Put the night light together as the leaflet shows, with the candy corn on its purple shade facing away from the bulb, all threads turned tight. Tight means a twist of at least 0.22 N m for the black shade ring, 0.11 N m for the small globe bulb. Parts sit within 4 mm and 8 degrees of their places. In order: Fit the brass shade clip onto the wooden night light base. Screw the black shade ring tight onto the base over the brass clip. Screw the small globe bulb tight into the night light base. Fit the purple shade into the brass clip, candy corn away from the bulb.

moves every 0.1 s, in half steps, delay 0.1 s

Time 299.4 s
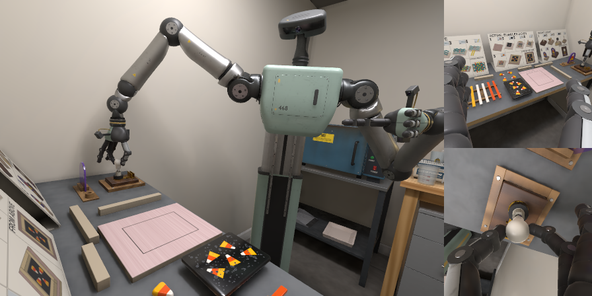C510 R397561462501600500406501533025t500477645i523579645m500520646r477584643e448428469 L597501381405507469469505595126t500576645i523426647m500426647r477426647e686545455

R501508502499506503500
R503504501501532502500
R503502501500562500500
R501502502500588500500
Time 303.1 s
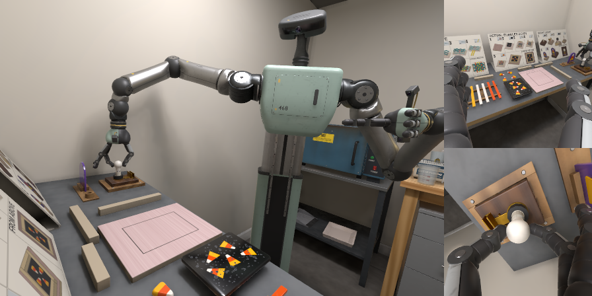C510 R397564462500600500407500462026t500477644i523579645m500521646r477586642e441453510 L598501381405507469469505595126t500576645i523426647m500426647r477426647e686545455

hold
Rt500499500m500501500
Rt500497500i500504498m500503500r500502499
R501496502t500494500i500511494m500505500r500508495
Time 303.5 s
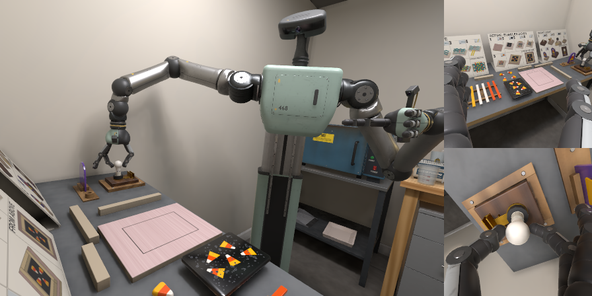C510 R397564462500600500408500462029t500475645i523579645m500522647r477585643e441453509 L597501381405507469469505595126t500576645i523426647m500426647r477426647e686545455

Ri500514492m500505500r500512491
Rt500497500i500513491r500508494
R503498501500494500500i500511492r500511491
R503498501500466500500i500510492r500510491
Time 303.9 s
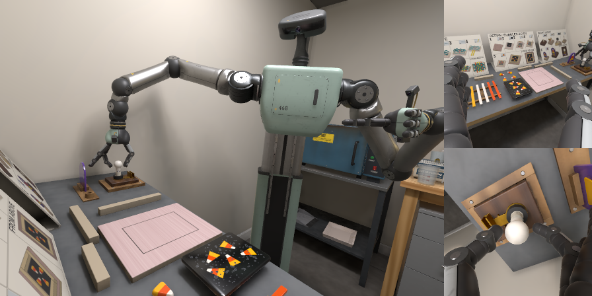C510 R397564462500600500408500461039t500470645i523593637m500527647r477592638e441453510 L597501381405507469469505595126t500576645i523426647m500426647r477426647e686545455

R503498503500434500500
R503498503501408502500i500504496
R503496503501392502500i500502498r500506495
R503496501500386500500
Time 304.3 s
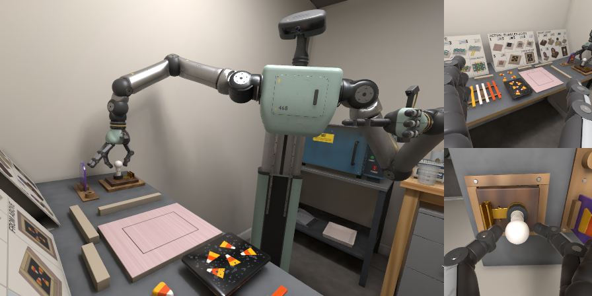C510 R397564462500600500441500419040t500470645i523601630m500528647r477597634e441451508 L597501381405507469469505595126t500576645i523426647m500426647r477426647e686545455

R503498503500386500500r500503497
R501498502501384502500r500502498
R501496502499384503500
R503496501498384501500
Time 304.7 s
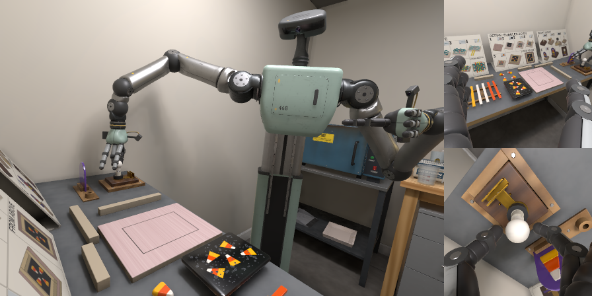C510 R397564462500600500523500403040t500470645i523602629m500528647r477601630e441447505 L597501381405507469469505595126t500576645i523426647m500426647r477426647e686545455

R503498501500384500500r500501499
R503498501501384502500
R503496503501384502500
R503496503499384503500
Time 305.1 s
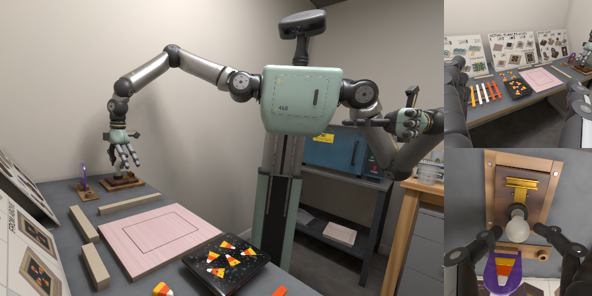C510 R397563462500600500590500455040t500470645i523602629m500528647r477602629e442443501 L597501381405507469469505595126t500576645i523426647m500426647r477426647e686545455

R501498504498386501500
R501498502500384500500
R503498501501386502500
R503496501499386503500
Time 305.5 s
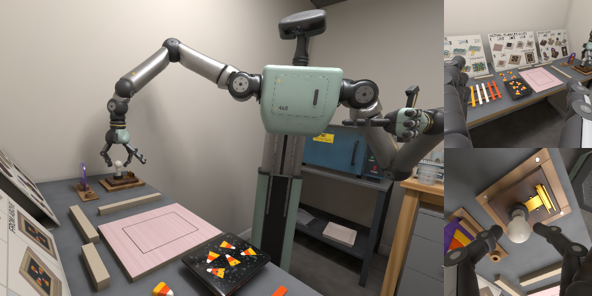C510 R397563462500600500592500539040t500470645i523602629m500528647r477602629e443438496 L598501381405507469469505595126t500576645i523426647m500426647r477426647e686545455

R503496501498386501500
R501496504500384500500
R503498503500384500500
R503496501498386501500
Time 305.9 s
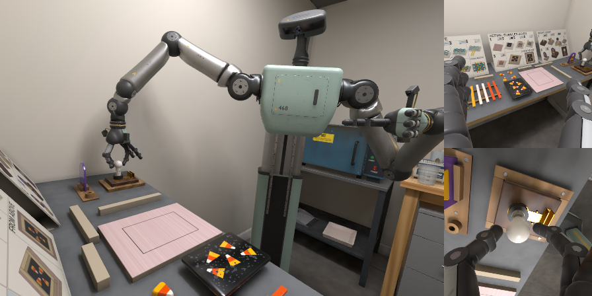C510 R397563462500600500529500596040t500470645i523602629m500528647r477602629e444434488 L598501381405507469469505595126t500576645i523426647m500426647r477426647e686545455

R501496502498386501500
R501496504499384503500
R503498501499386503500
R503498501500386500500
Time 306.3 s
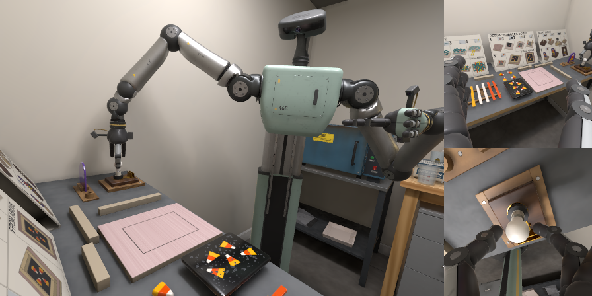C510 R397563462500600500446500584040t500470645i523602629m500528647r477602629e445431479 L597501381405507469469505595126t500576645i523426647m500426647r477426647e686545455

R503498501500388500500
R503498501498400501500
R503496503498416501500t500501500m500498500
R501496504500452500500t500505500m500495500
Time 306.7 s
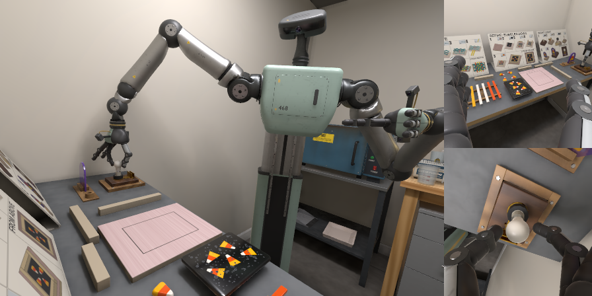C510 R397563462500600500402500521040t500470645i523602629m500528647r477602629e447430470 L597501381405507469469505595126t500576645i523426647m500426647r477426647e686545455

R501498502500484500500t500508500m500495500
Rt500504500m500495500
Rt500504500m500495500
Rt500501500m500499500
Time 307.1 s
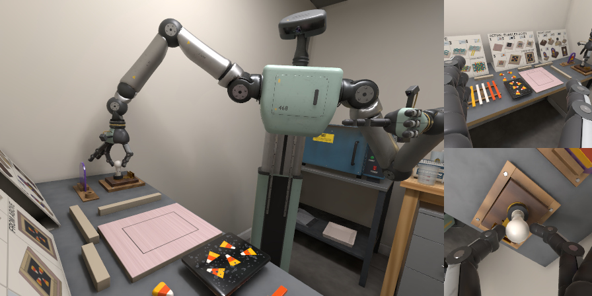C510 R397563462500600500400500507029t500475645i523602629m500522647r477602629e447430467 L598501381405507469469505595126t500576645i523426647m500426647r477426647e686545455

Rt500507498i500498502m500490497r500498502
Rt500513495i500495504m500481492r500494505
R503498501500506500500t500518493i500494505m500475489
R503496501500532500500t500517494i500494505r500494505
R503496501500564500500i500494505r500494505
